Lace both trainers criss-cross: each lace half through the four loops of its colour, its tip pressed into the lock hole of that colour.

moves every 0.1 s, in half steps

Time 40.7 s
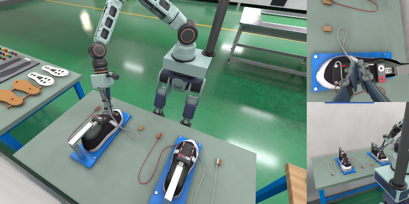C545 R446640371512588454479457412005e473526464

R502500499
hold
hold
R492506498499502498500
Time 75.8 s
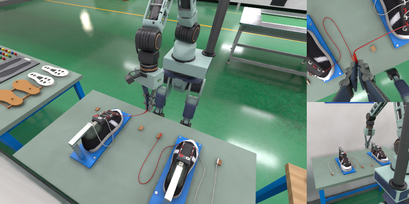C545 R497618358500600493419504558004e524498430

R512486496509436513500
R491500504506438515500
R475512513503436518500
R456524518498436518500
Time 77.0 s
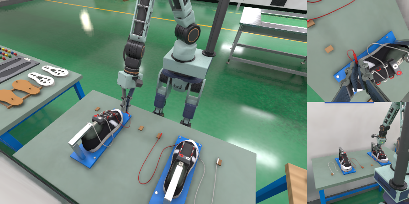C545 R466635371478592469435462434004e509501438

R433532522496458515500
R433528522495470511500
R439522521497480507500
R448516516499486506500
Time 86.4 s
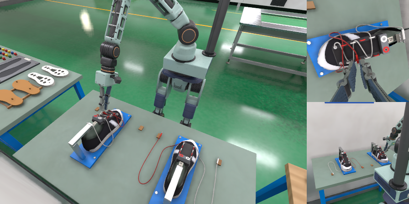C545 R435643381479589460460455420012e482516460

R460520508
R484524494
R500518490
R505506494
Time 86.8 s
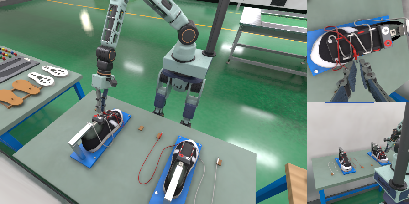C545 R432647381480590460460455420012e478521460

R505500497
hold
hold
hold
R501500502500500500488
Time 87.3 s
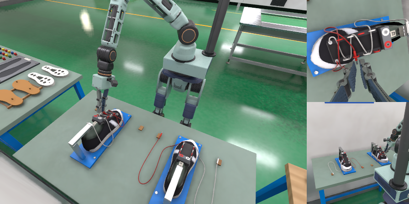C545 R432647380480589460460455420012e478521459

hold
R500500500
hold
hold
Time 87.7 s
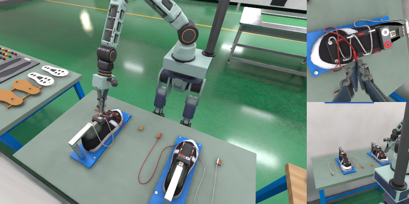C545 R432647380480589460460455420002e478520459

hold
R498500501
R497500502
R495500503
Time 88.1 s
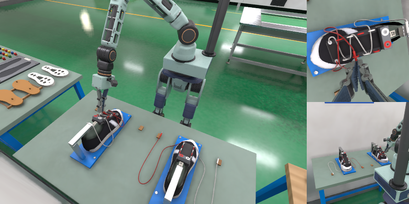C545 R432647380480589460460455420002e478521459

hold
R498500501500500500510
R500500500500500500506
hold
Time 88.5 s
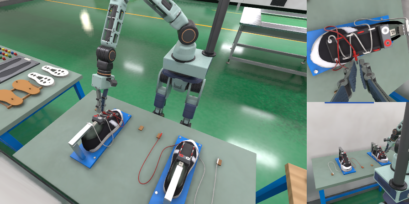C545 R432647380480589460460455420016e478521460

hold
hold
hold
R501492502
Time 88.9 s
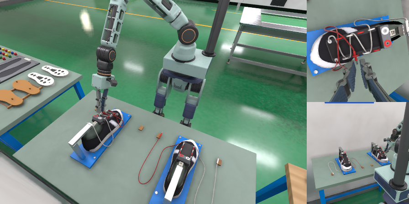C545 R432647380480589460460455420012e478521460

R503482508
R511476509
R521478505
R525486497
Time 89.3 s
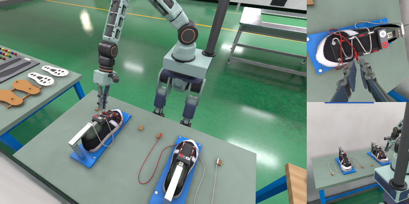C545 R435642382479589460460455420012e481517462

R526496489
R522500490
R511500495
hold
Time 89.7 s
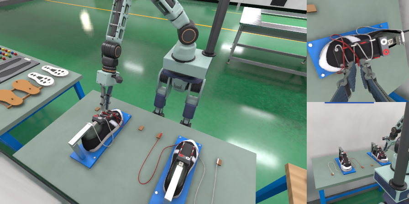C545 R439642380479589460460455420012e483515459

hold
hold
R479506505
R461512507
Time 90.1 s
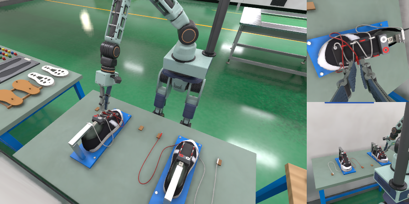C545 R436643381480589460460455420012e482516460

R465522502
R484526491
R499518488
R507506493
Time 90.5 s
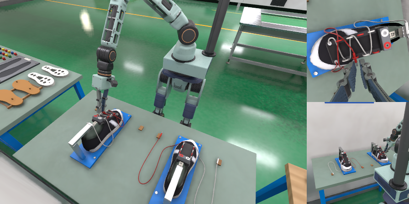C545 R433647379480589460460455420012e478521459

hold
R502500499500500500488
R500500500
hold
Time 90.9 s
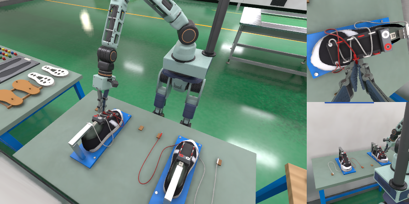C545 R433647379480589460460455420005e478520458

hold
hold
hold
R498500501
R487498506
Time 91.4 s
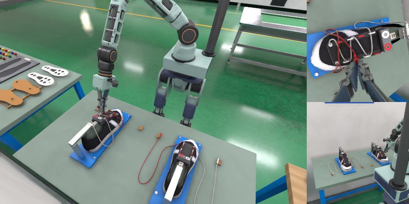C545 R433647379480589460460455420004e478520458

R477494516
R476486529502506499500
R480478541502514496500
R486460564502526492500
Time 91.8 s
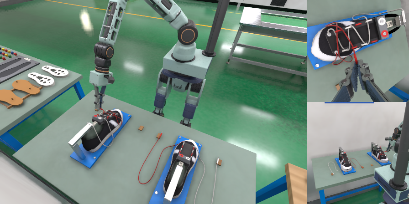C545 R428644385479590462455457422004e478520464

R486444588504536488500
R486434602505542487500
R485434605506546484500
R485434605506546484500
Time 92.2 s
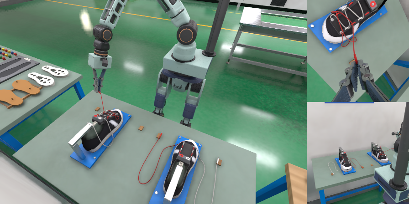C545 R425630406477593471430464439004e490510474

R483430609506548484500
R485430608506546484500
R486430610506546484500
R484430611506548484500
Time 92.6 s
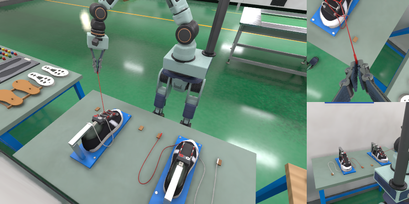C545 R422615430480596483409475467004e502502479

R485430612506548484500
R485432608506546484500e522490511
R483430609506548484500
R484430611506548484500
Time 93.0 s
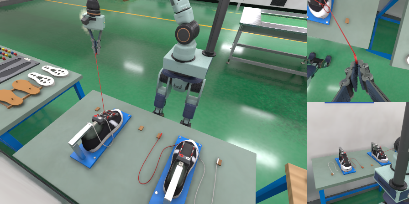C545 R419599455487599492401487502004e508500481

R486434607504546485500
R487440594504546485500
R491452575503550486500
R496482522498552487500
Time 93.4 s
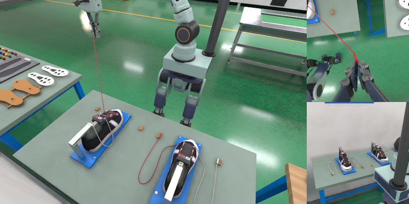C545 R417586475496600497407498537004e506501483

R503510473494554487500
R508538431490550490500
R512554402488546494500e488502486
R516562389487546495500
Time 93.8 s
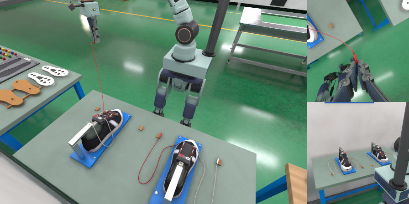C545 R419592462502600490429508569004e502502480

R515562388485546496500
R513560386482546495500
R515562388482548495500
R515562388485548496500
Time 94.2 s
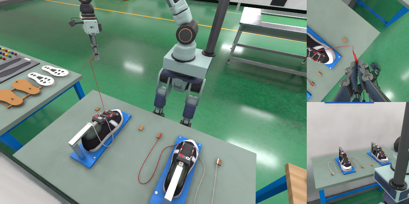C545 R422606437500598478458520588004e499503475

R515562385485546496500
R515560388485546496500
R515562388485548496500
R513562386485548496500
